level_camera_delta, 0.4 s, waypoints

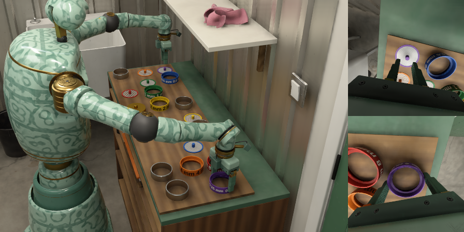R 171 1040 1171, -1 100 -1, 53 -1 -85, 89. L -54 1003 2088, -1 100 0, 30 0 -95, 31. Base. Camera 1076, 0 55 84, 100 0 0

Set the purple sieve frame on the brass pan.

R500485501500500500489 L500500500 B500500500
